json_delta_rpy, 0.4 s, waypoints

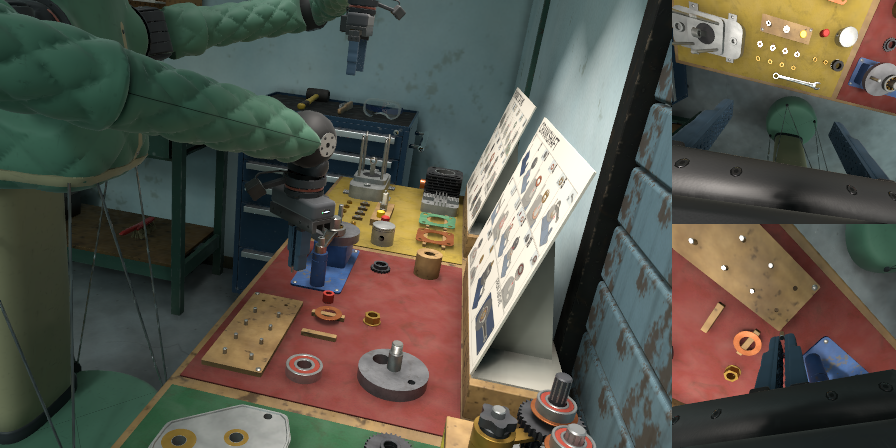R 654 -290 82, 0 0 -100, -80 60 0, 5. L 634 223 363, 0 0 -100, 0 -100 0, 110. Base. Camera 847 -1135 475, -15 93 -35, 97 20 11

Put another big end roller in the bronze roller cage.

{"right": {"position": {"x": 15.5, "y": 83.9, "z": 52.6}, "rotation": {"roll": 0.0, "pitch": 0.2, "yaw": 0.0}, "grip": 0.00}, "left": {"position": {"x": 0.9, "y": 1.0, "z": -1.0}}, "base": {"forward": 0.1, "left": -0.2, "turn_left": 0.0}}
